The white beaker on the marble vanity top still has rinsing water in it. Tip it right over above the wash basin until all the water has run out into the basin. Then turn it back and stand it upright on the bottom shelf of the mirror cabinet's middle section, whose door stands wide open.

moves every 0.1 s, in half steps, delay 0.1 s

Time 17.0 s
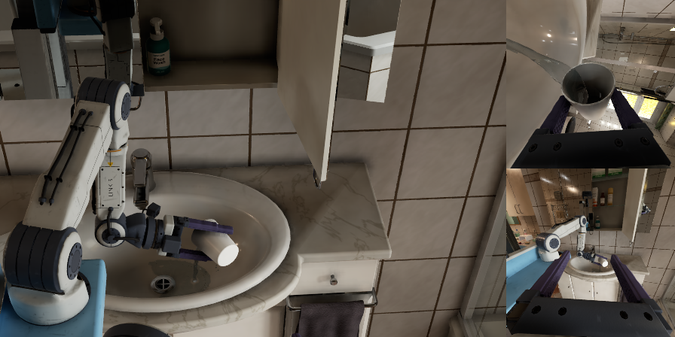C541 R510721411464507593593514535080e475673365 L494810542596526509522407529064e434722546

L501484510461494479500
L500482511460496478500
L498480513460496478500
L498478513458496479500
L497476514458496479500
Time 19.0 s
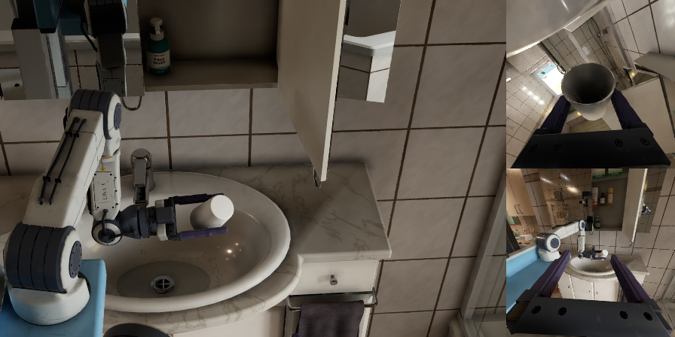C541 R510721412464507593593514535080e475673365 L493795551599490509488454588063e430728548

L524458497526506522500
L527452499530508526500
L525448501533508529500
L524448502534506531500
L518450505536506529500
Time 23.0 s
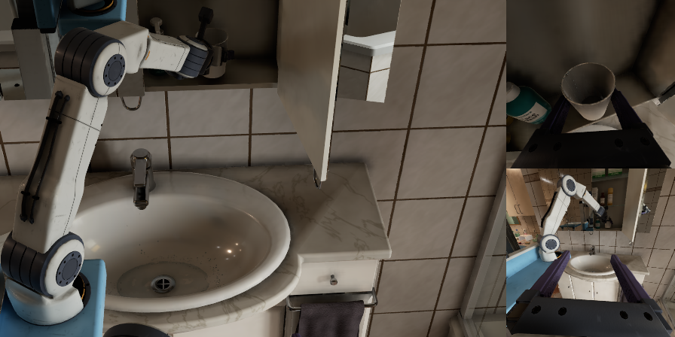C541 R510721412464507593593514535080e475673365 L484736617516550585598500482063e442671506

hold
hold
hold
hold
L500502500
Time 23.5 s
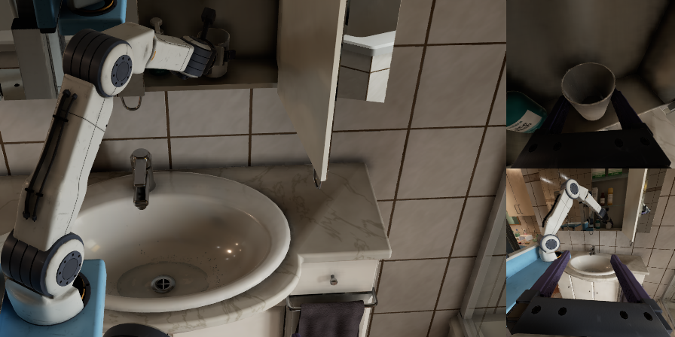C541 R510721411464507593593514535080e475673365 L485739621515550585598500482063e443673509

L500506500
L500510500
L500512500
L500512500
L500514500
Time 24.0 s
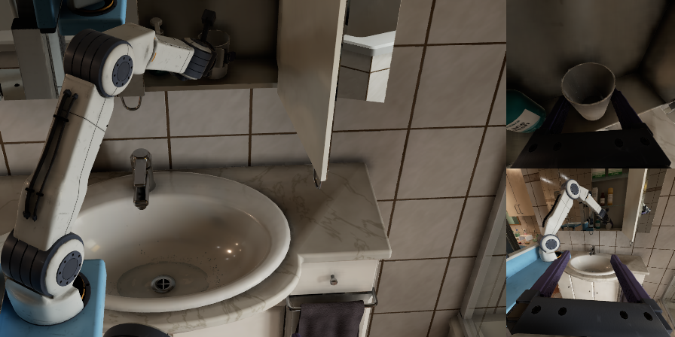C541 R510721412464507593593514535080e475673365 L485740621515550585598500482063e444674510

L500500500
hold
hold
hold
hold
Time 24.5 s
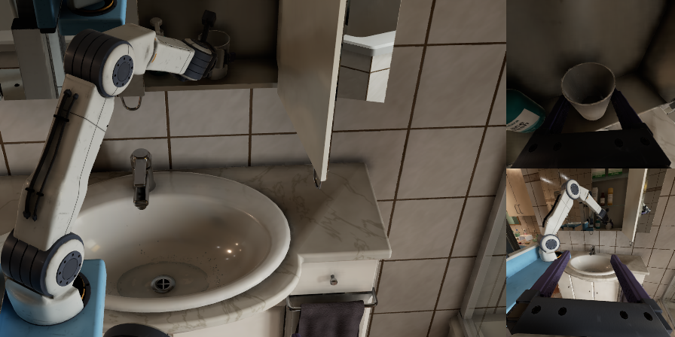C541 R510721411464507593593514535080e475673365 L485740621515550585598500482063e444674510

hold
L500500500500500500517
hold
hold
hold
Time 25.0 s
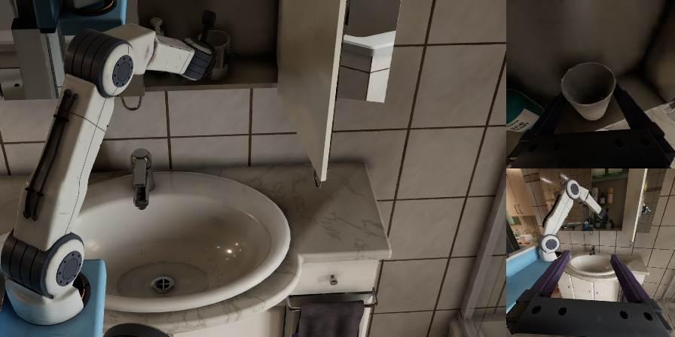C541 R510721411464507593593514535080e475673365 L485740621515550585598500482080e444674510

L499498499
L498496489
L495492474
L492486450
L487480427
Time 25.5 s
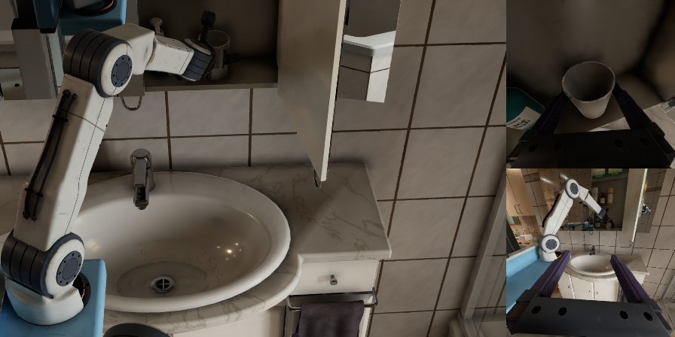C541 R510721412464507593593514535080e475673365 L484740619515550585598500482080e443673509

L483478403
L482480385
L481486381
L481492383
L483498403
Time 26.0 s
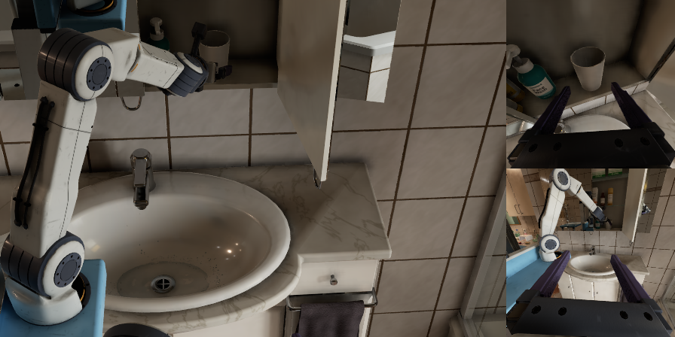C541 R510721411464507593593514535080e475673365 L481736599515550585598500482080e437664493

L488500426
L493502457
L495502480
hold
hold
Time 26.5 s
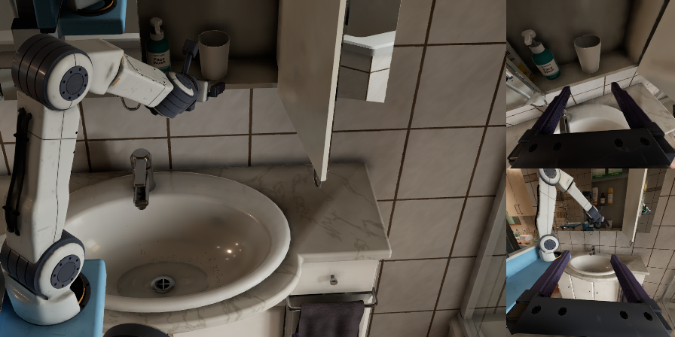C541 R510721411464507593593514535080e475673365 L478735585515550585598500482080e432660483

hold
hold
hold
hold
hold
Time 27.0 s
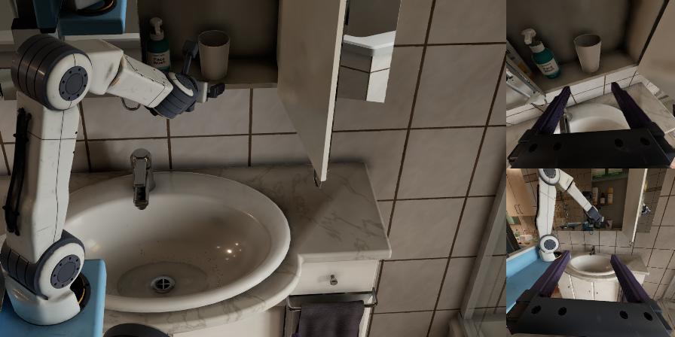C541 R510721411464507593593514535080e475673365 L478735584515550585598500482080e432660483

hold
hold
hold
hold
hold
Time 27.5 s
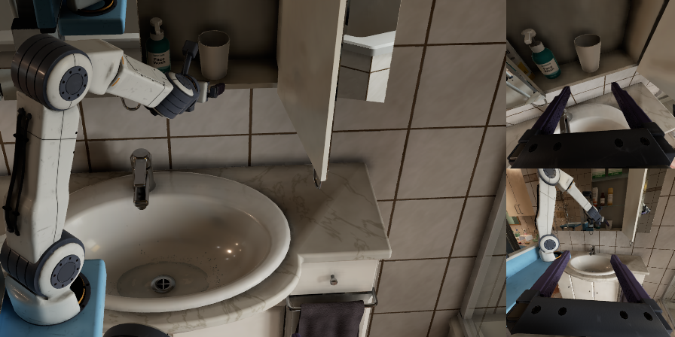C541 R510721411464507593593514535080e475673365 L478735584515550585598500482080e432660483

hold
hold
hold
hold
hold
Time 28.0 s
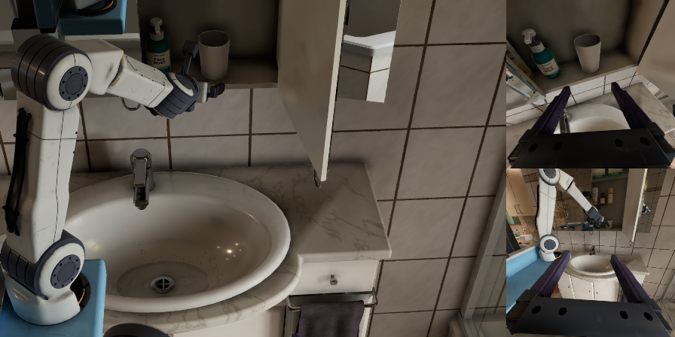C541 R510721411464507593593514535080e475673365 L478735584515550585598500482080e432660483

done
